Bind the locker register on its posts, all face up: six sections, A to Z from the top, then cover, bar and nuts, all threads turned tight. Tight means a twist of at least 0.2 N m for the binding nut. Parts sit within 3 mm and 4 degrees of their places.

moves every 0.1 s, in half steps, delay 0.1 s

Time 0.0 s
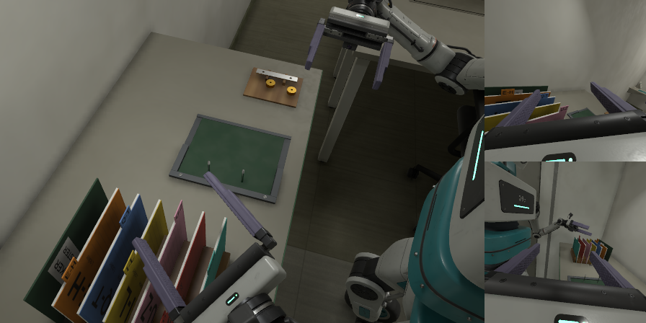C554 R562622392465507407406499535128e648646426 L485622316443507582572456554128e571658219

hold
L490488499500492500500
L475470496501480502500
L465460495501474502500
L462456494503470501500
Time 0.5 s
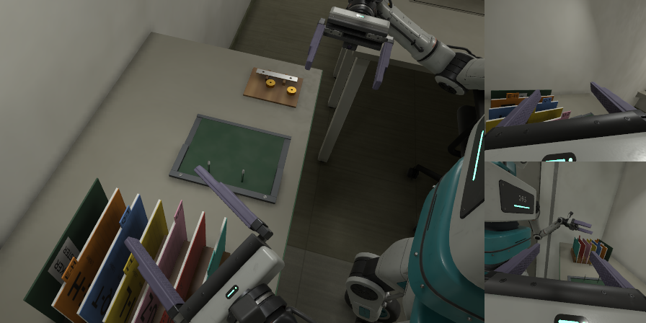C554 R562622392465507407406499535128e648646426 L482617316435506576567457561128e569661224

L467460494503474501500
L475468493501480502500
L485482495501488502500
hold
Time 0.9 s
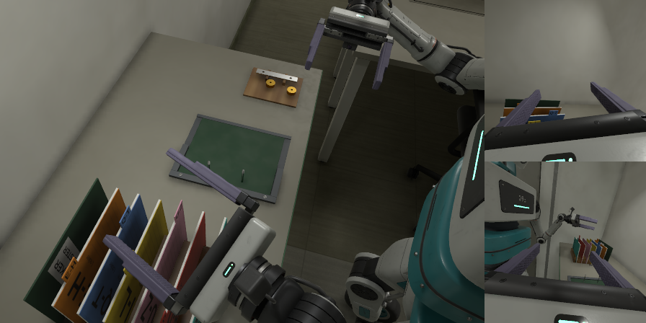C554 R562622392465507407406499535128e648646426 L475610315423505563555456571128e561665238

L498500501
hold
L500500500
B502500505
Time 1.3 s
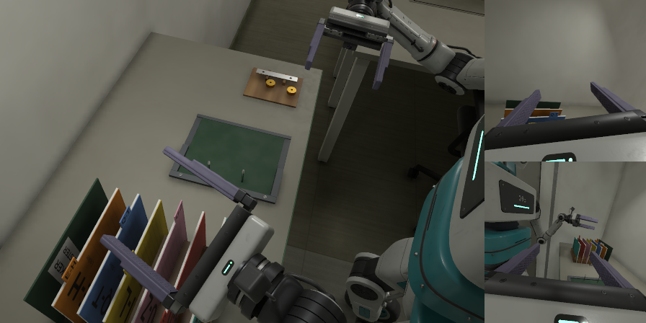C554 R562622392465507407406499535128e648646426 L475609314422504563555456571128e560665240

B507500518
B513500535
L497502499 B518501549
R496500498 L498502497500498500500 B521501559
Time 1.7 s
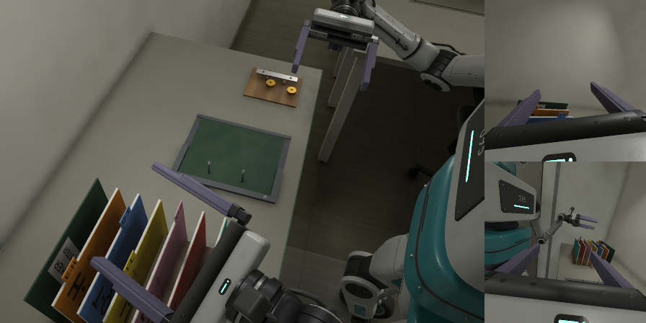C554 R552622389472507404404499528128e639646428 L471609305418504557549456575128e562665237

B523501564
B523501564
B522502558
B518501547
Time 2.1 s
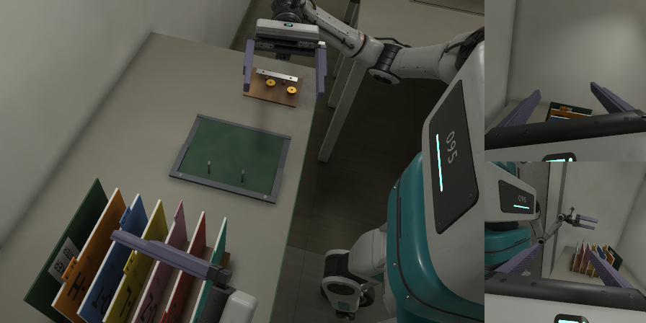C554 R528622377491507401400499509128e607646433 L466609279408504539533456583128e568666231

B512500532
R504500502 L502498503500500500500 B505500515
R505500504
L501498502
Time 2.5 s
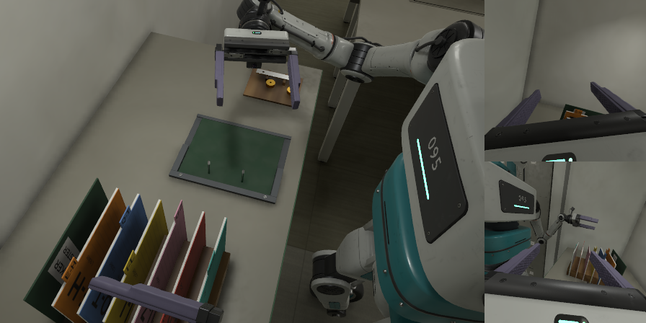C554 R519622371500507400400499500128e588646433 L465609268405504531526456586128e571666228

hold
hold
hold
R481508488506504499460
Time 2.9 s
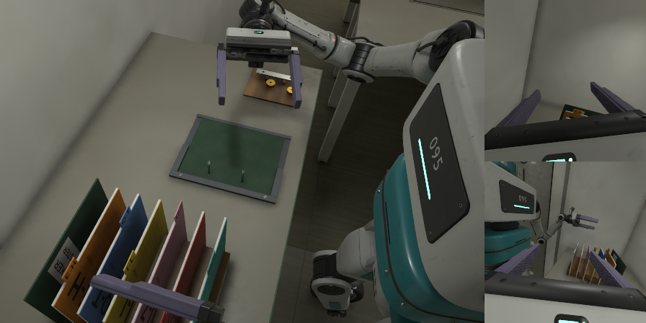C554 R520622371499507400400499501128e589646433 L465609268405504531526456586128e571666228

R461518472512506498460
R441530453520510498460
R427538440526516497500
R424542435530518497460
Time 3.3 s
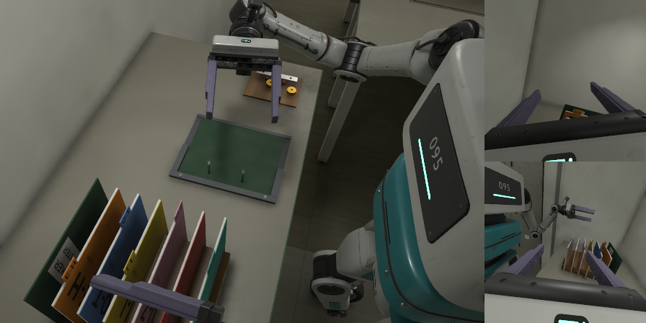C554 R509627363494518402400500506097e584646432 L465609268405504531526456586128e571666228

R426546431532520496460
R433548427534522495460
R443546424533522497468
R458542434527516499500
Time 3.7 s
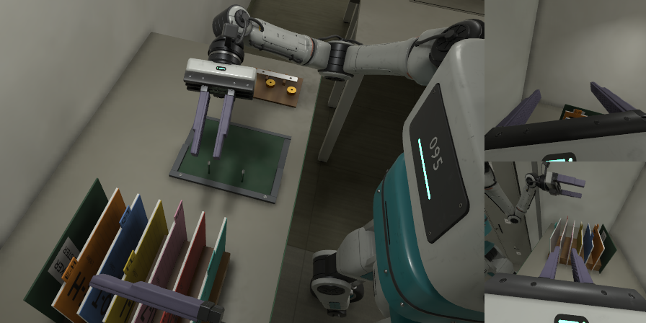C554 R494637348482542411402501521019e572643429 L465609268405504531526456586128e571666228

R472534447517510497500
R484524463508506498500
R491516475
R496508489
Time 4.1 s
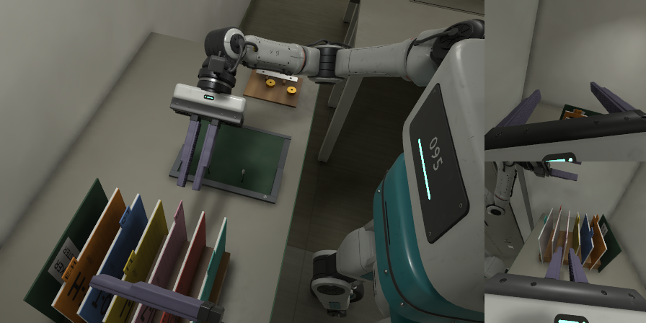C554 R488644337477552418404500527016e564642424 L465609268405504531526456586128e571666228

hold
R500500500
hold
R498502497
R493514476
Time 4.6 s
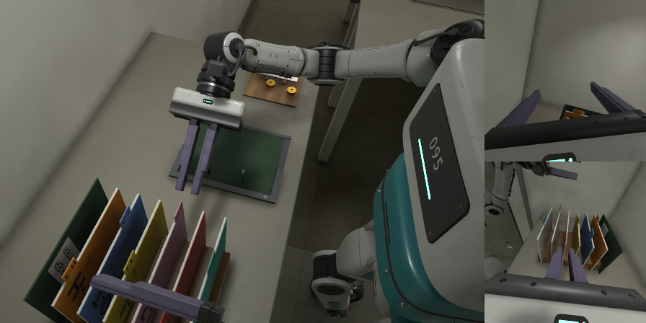C554 R488644336477552418404500527016e563642423 L465609268405504531526456586128e571666228

R488528454
R487530450e489522465
R489526456499502503500
R492518470
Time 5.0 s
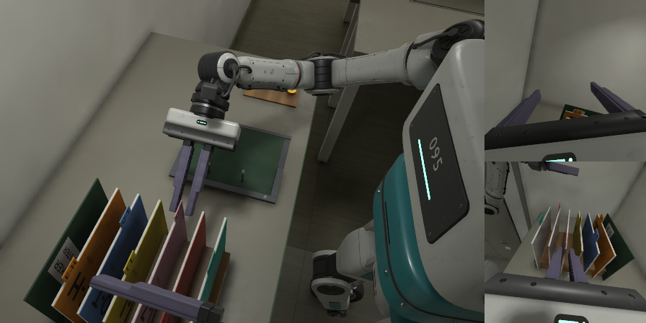C554 R485650327477551417404500527016e561645417 L465609268405504531526456586128e571666228

R497512483500500500500
R499506494
hold
hold
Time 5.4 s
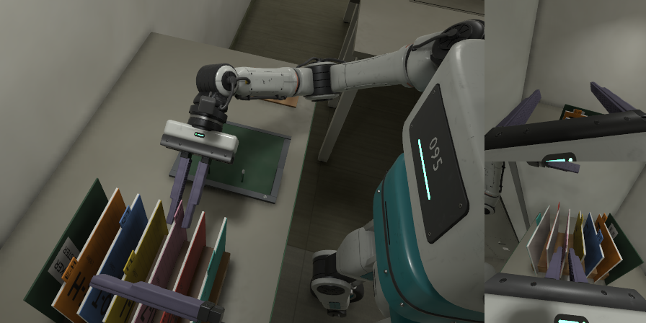C554 R484652324476551418404500528016e560646414 L465609268405504531526456586128e570666228

R500500500500500500484
hold
hold
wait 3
R501496502
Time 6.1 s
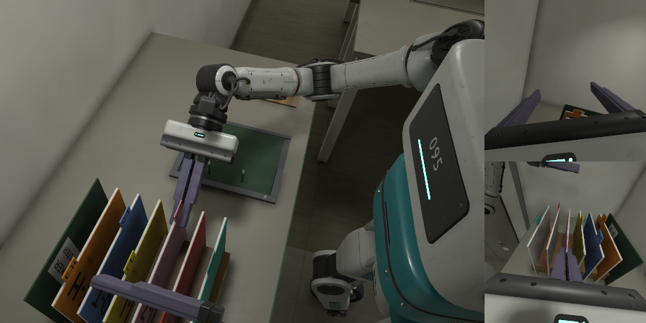C554 R484652324476551418404500527004e560647414 L465609268405504531526456586128e570666228

R502482508
R504462519
R508448539
R516442560
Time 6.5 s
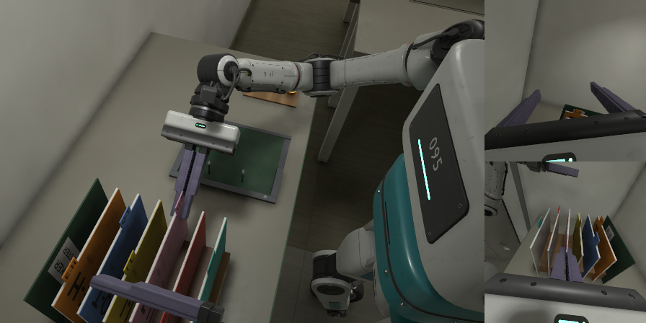C554 R485647327476552418404500527004e560645416 L465609268405504531526456586128e570666228

R522448584
R526458598
R528470606
R530480609
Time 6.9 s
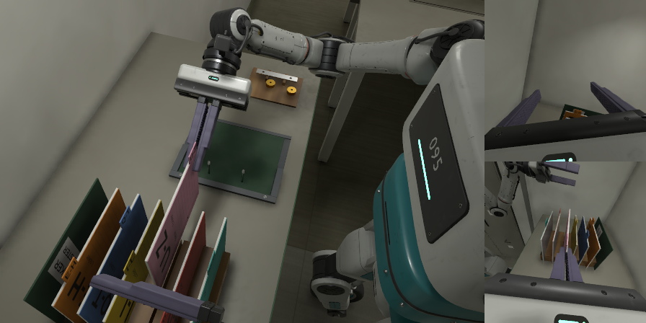C554 R490636346476552418404499528004e565639427 L465609268405504531527456586128e570666228

R530490609e555486544
R527496609499502498500
R522498591496512489500
R517502571493522479500
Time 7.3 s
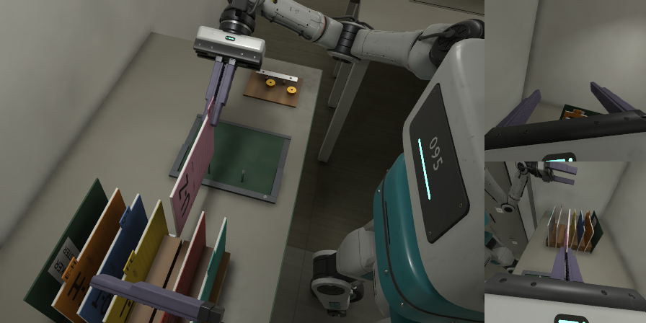C554 R497634370475551418405501530004e577635437 L465609268405504532527456586128e571666228

R515506554489530472500
R511506544485536469500
R513508539482538469500
R515512535480538470500
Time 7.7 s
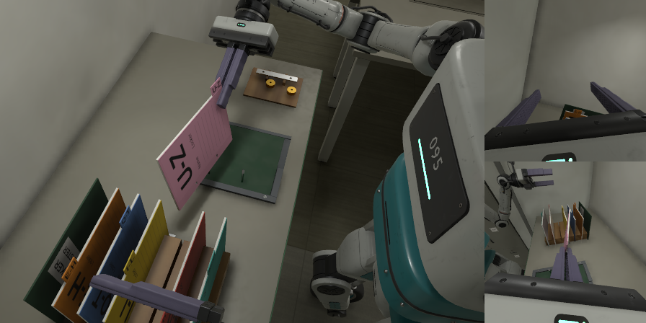C554 R500635382466549420417525551004e590632443 L465609268405504531527456586128e571666228

R517514534479536471500
R521514532475536473500e575496506
R526518529474536475500e581506497
R528522525473536476500e583514487
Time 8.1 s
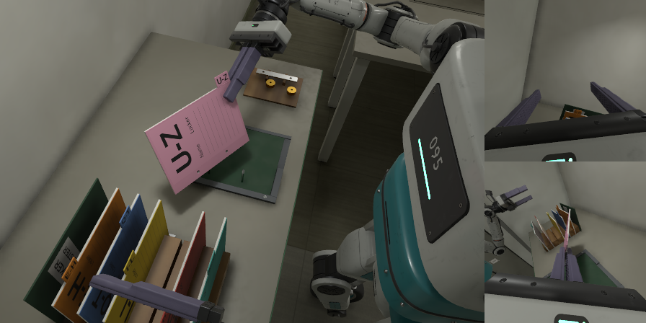C554 R505638389453544424443551564004e606630446 L465609268405504532527456586128e571666228

R531524522469536478500e584528473
R534526520469536481500e586538458
R536530514468538484500e590544444
R536532511466538485500
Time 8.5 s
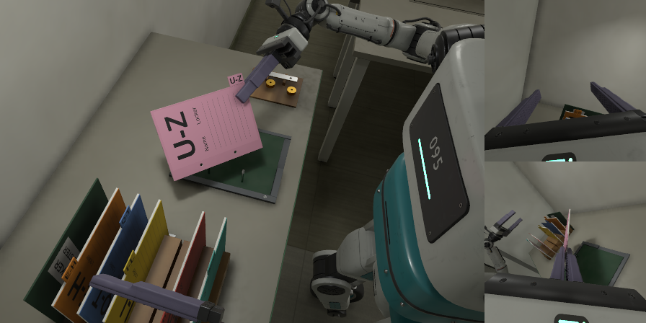C554 R512643394437535430471573562004e625635440 L465609268405504531527456586128e571666228

R538534506465536488500
R539534501466536492500
R539536496465536495500
R539538492463536496500
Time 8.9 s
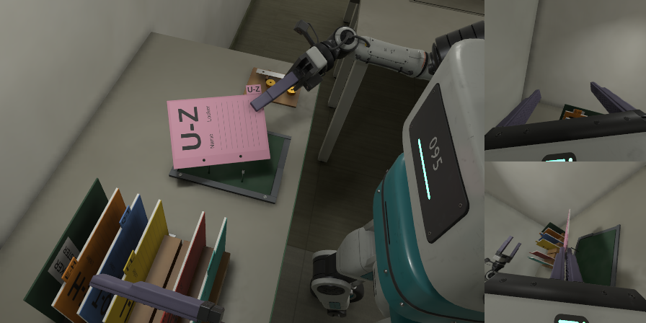C554 R521651395420523444494589545004e646644422 L465609268405504531526456586128e570666228

R538542485464536497500
R536542482466536501500
R530536480470530503500
R522528483477522504500
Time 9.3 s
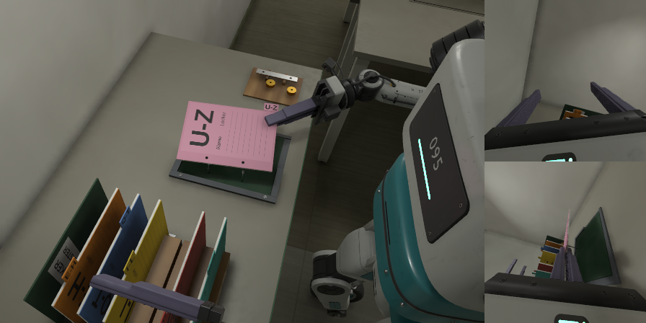C554 R529660392407510465503598520004e661647392 L465609268405504531526456586128e570666228

R514520488484516504500
R506512490490510503500
R503506494494504501500
R502502499
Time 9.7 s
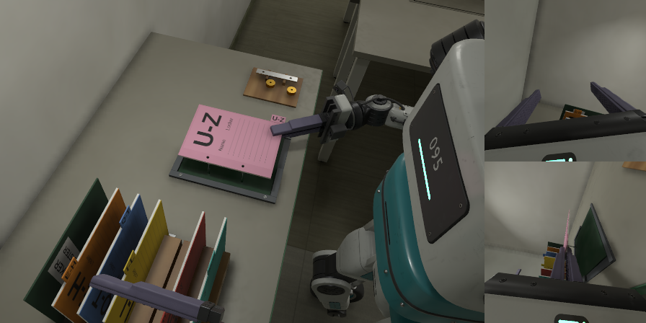C554 R531664389403505475502600509004e663647374 L465609268405504531526456586128e570666228

hold
hold
hold
R500500500501502502500
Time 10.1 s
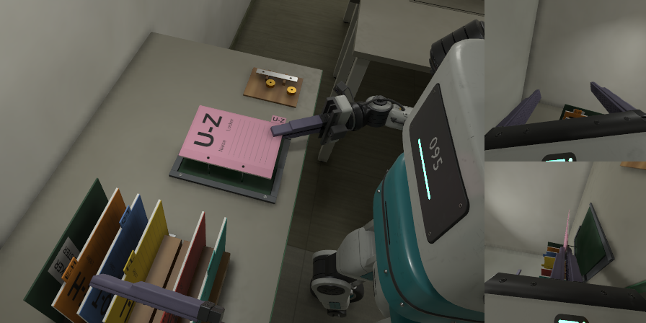C554 R532665389403505474503600508004e663647373 L465609268405504531526456586128e571666228

R502504499
R501508497
R499510498
R500508500
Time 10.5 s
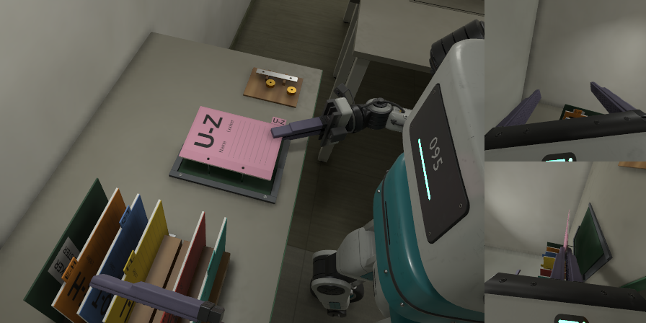C554 R532666389403504475502600509004e663647372 L465609268405504531526456586128e571666228

R500508500
R500512500
R500514500
R500510500
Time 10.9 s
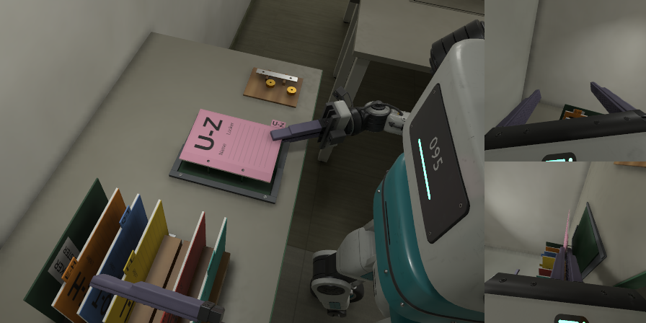C554 R532668389403504475502600508004e662648371 L465609268405504531526456586128e571666228

R500510500
R500510500
R500510500
R500510500
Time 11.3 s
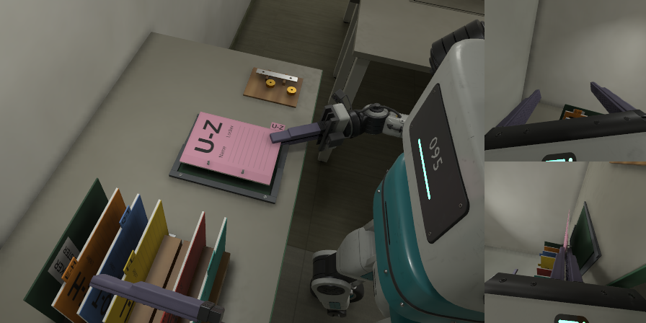C554 R532671389403504475502600509004e661649370 L465609268405504531526456586128e571666228

R500510500
R500510500
R500510500
R500510500
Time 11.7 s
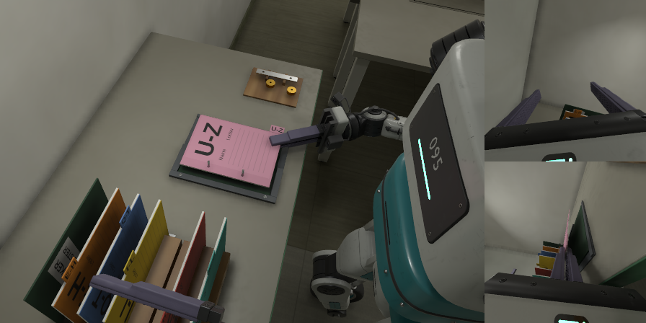C554 R532673389403504475502600509004e660650370 L465609268405504531526456586128e571666228

R500510500
hold
hold
hold
R500500500500500500512
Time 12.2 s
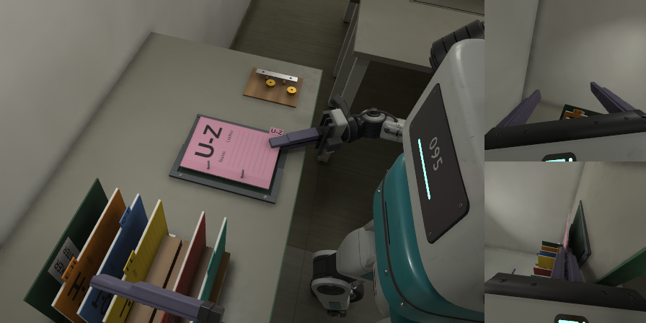C554 R532675389403504475502600509004e660650369 L465609268405504531526456586128e571666228

hold
hold
hold
hold
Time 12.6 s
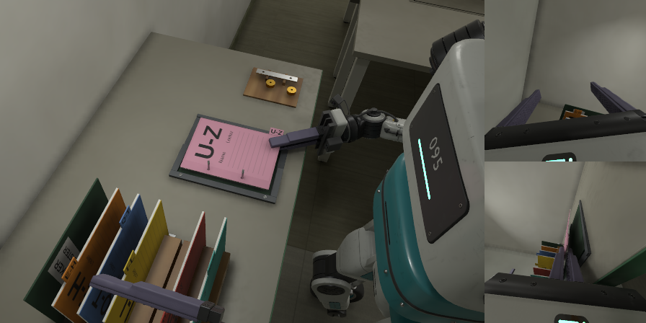C554 R532675389403505475503600509016e660650370 L465609268405504531526456586128e571666228

hold
R511498503
R535498510
R557492516504496502500
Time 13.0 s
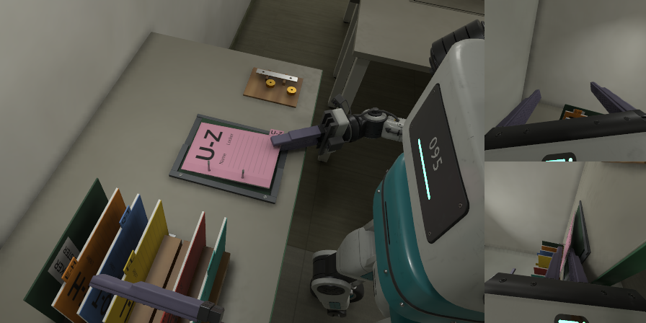C554 R534675389403504475502600508017e660650369 L465609268405504531526456586128e571666228

R569478520507492505500
R557466516517484509500
R525460504529474518500
R496458493536468523500
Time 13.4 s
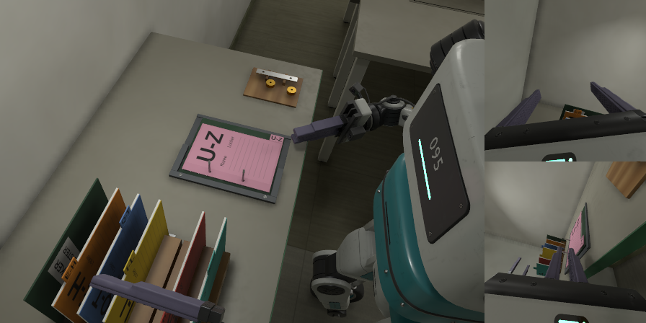C554 R547669392406503467496598519016e666643369 L465609268405504531526456586128e571666228

R480452489538466522500
R467450482538466522500
R456448475538466522500
R443448468538466522500
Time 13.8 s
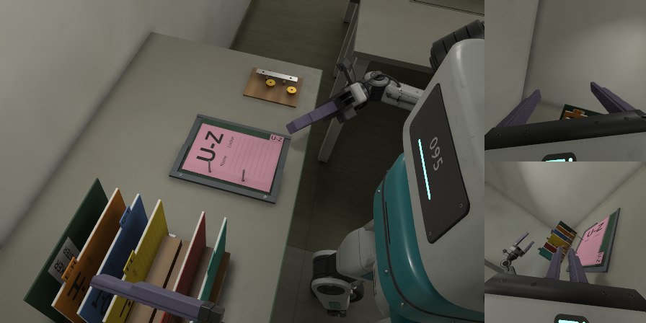C554 R541659389417501444472586542016e661648385 L465609268405504531526456586128e571666228

R432450461538466522500
R420454456538466522500
R412458451538466522500e374520602
R406464448535468521500e358510590
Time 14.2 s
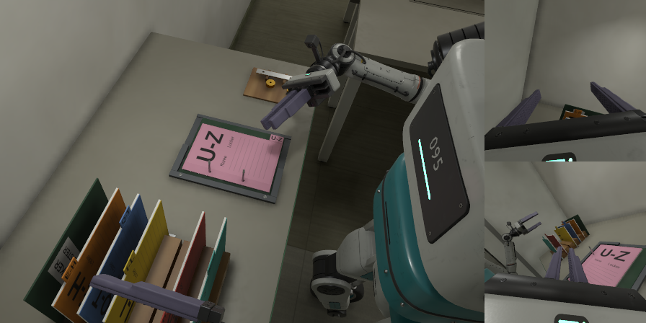C554 R525648380435509424446564554016e644654409 L465609268405504531526456586128e570666228

R405472446534472520500e351496578
R407476445533474518500e353472572
R409482446530474517500e355464553
R412488447529474518500e355472516
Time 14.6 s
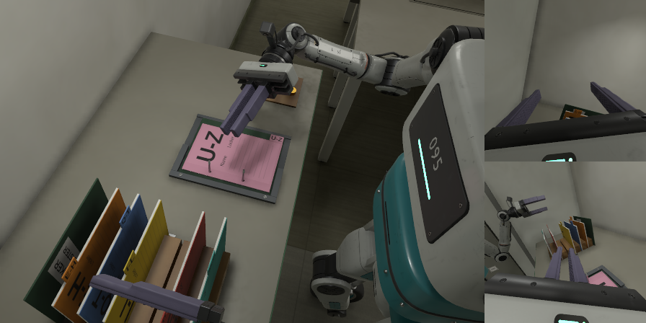C554 R504641368452522415425540553016e611653429 L465609268405504531526456586128e570666228

R410492443529474518500e351478486
R409496437531474519500e349474466
R410502431534470520500
R413508428537468520500
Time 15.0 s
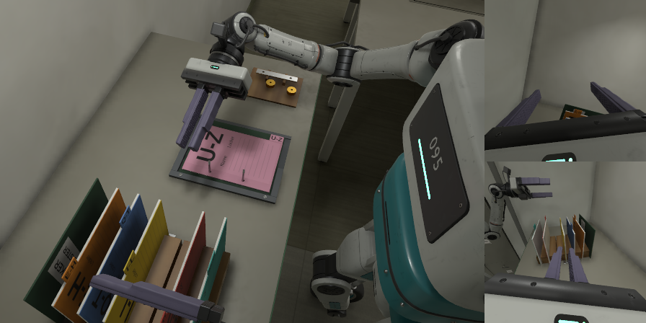C554 R484640356466538414411517542016e578647428 L465609268405504531526456586128e571666228

R426518427530476517500
R443526429519484512500
R464532433508492507500
R478534437
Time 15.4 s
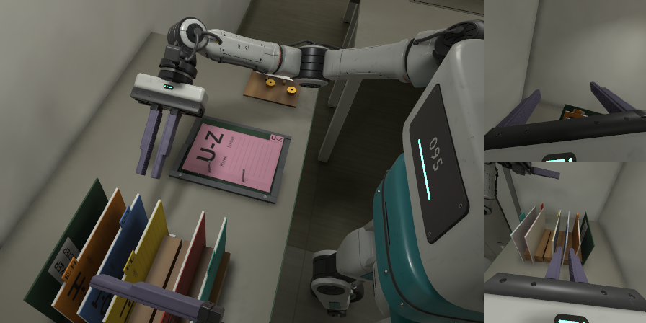C554 R468644342476551417404500527016e553638416 L465609268405504531526456586128e570666228

R486532443
R489528453
R493522467
R495512480
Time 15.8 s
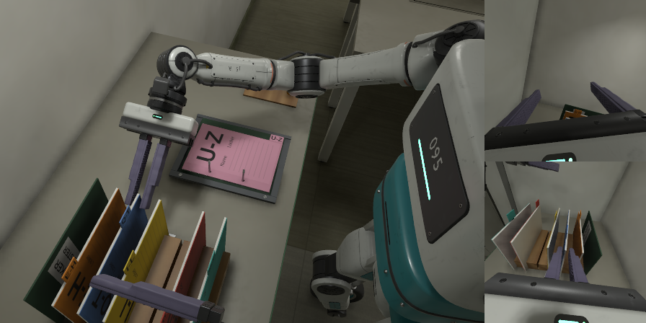C554 R465651331476551418404500527016e549639409 L465609268405504531526456586128e570666228

hold
R501502497
hold
hold
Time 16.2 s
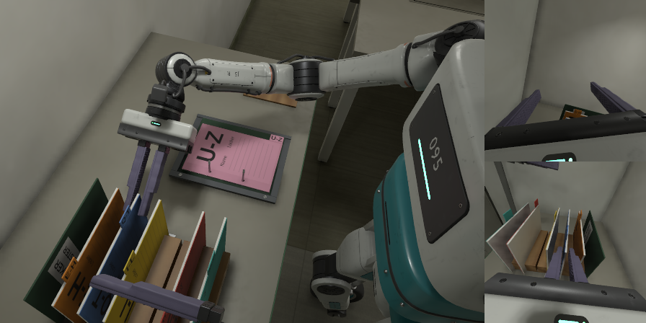C554 R465652329476551418404500528016e549640407 L465609268405504531526456586128e570666228

R500500500502500499484
hold
hold
hold
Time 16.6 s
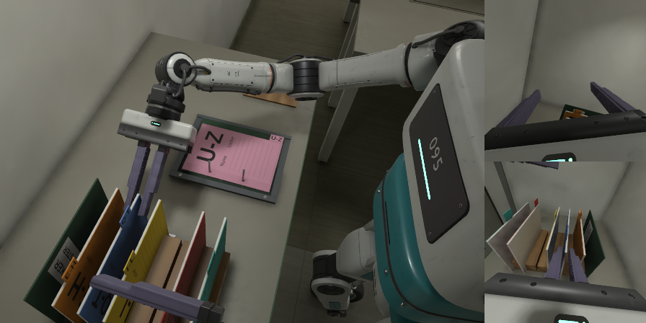C554 R465652329476552418404500528016e549639407 L465609268405504531526456586128e570666228

hold
hold
R500498500
R501482506
R503464517
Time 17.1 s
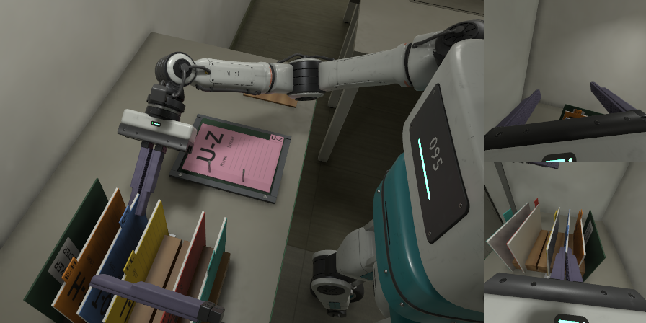C554 R465652329476552418404500528004e549639407 L465609268405504531526456586128e570666228

R510448538498500501500
R516442560
R521446582e518486543
R525456596
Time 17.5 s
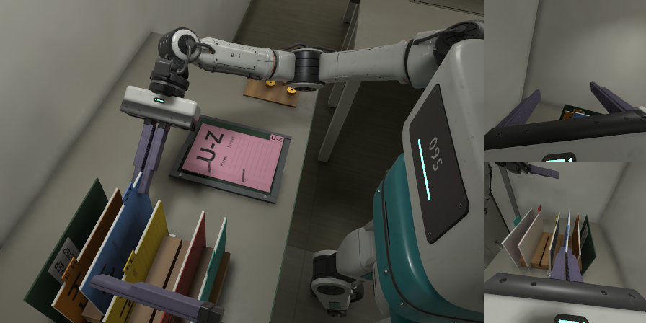C554 R467642337476552418404500528005e550636413 L465609268405504531526456586128e570666228

R527470604
R530480609
R528488610
R529494608499502498500
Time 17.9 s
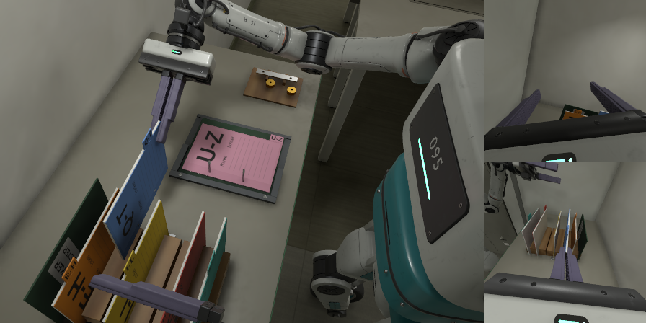C554 R474634360476552418404499528004e557633425 L465609268405504531527456586128e571666228

R526498591497510490500
R522500570494520481500
R521502553489530472500
R523506540485536469500e556514526
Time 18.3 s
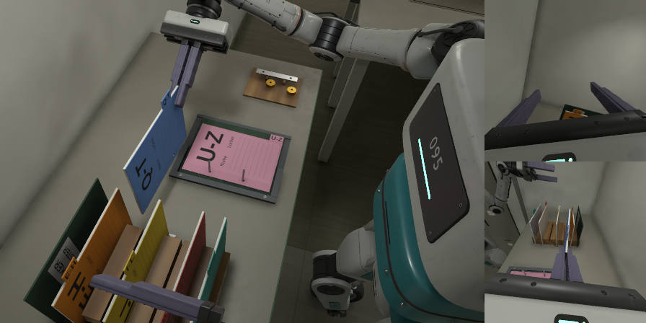C554 R480634381473552419407508535004e566631434 L465609268405504531526456586128e571666228

R529508534482538469500e565518525
R532510532480538470500
R536512530477536472500
R541516527475536473500
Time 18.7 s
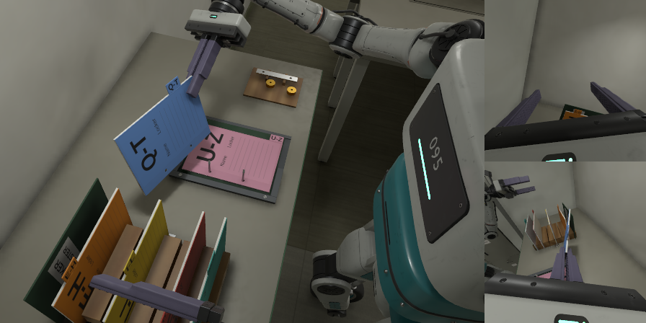C554 R486636389461548422426534558004e581634440 L465609268405504531526456586128e571666228

R546520524473536474500
R550520520473536476500e607506510
R552522514470536480500e603528487
R554526510469534481500e600544466
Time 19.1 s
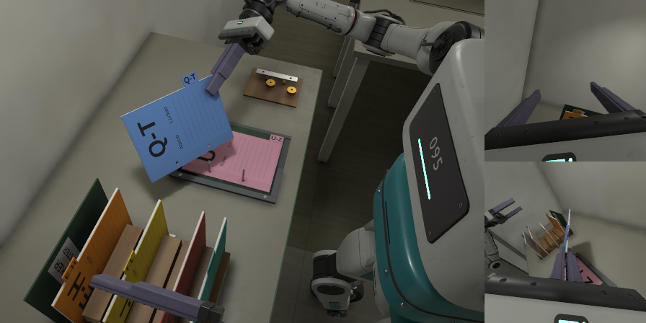C554 R496639394447541426453559566004e603635444 L465609268405504532527456586128e571666228

R556530509469534481500e604546452
R560532508468536484500
R561534502465536488500
R561536498465536490500
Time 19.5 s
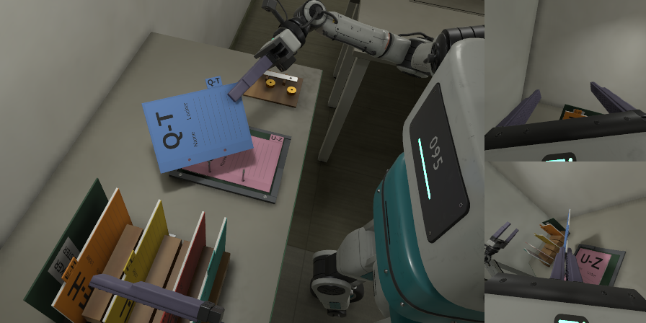C554 R509645396432532434480579558004e627644433 L465609268405504531527456586128e571666228

R558538492464536493500
R556540489463536496500
R553542484465536499500
R548542479466536501500
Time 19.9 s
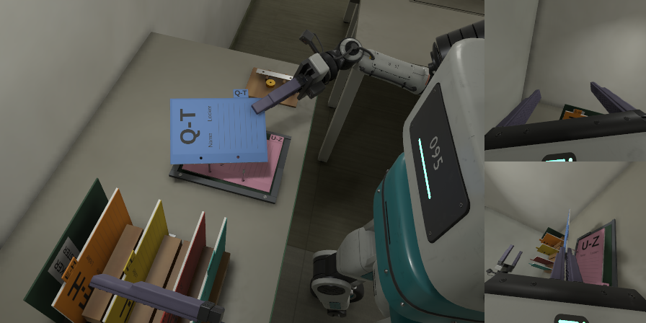C554 R522654395416519450499593537004e650650407 L465609268405504531526456586128e571666228

R538536478469532502500
R526530481474526503500
R516522484481518504500
R510516490489510504500
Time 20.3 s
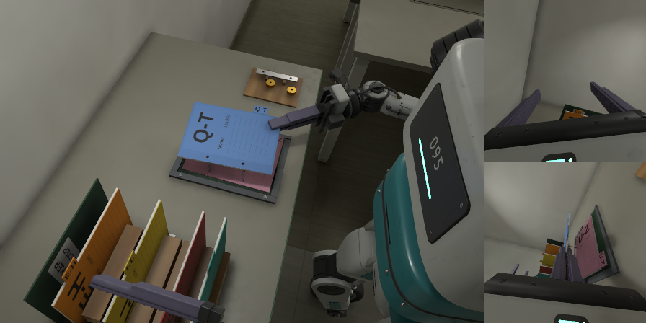C554 R531662390405508470503599514004e661649376 L465609268405504531526456586128e571666228

R504508495495504503500
R501502497
hold
hold
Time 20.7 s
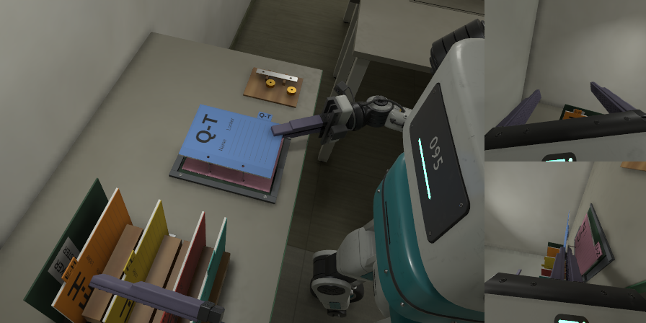C554 R532664389403504475502600509004e661648368 L465609268405504531526456586128e571666228

hold
R500500500
R500504500
R502506499
R502508499
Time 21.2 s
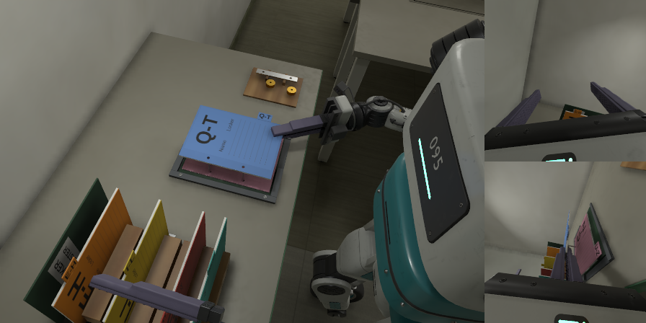C554 R532665389403505474502600509004e661649369 L465609268405504531526456586128e571666228

R500510500
R500510500
R500510500
R500512500
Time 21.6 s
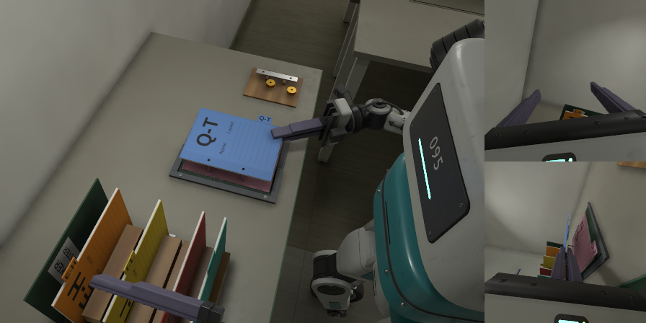C554 R532667389403504474502600508004e660649368 L465609268405504531526456586128e571666228

R498510501
R500510500
R500510500
R500510500
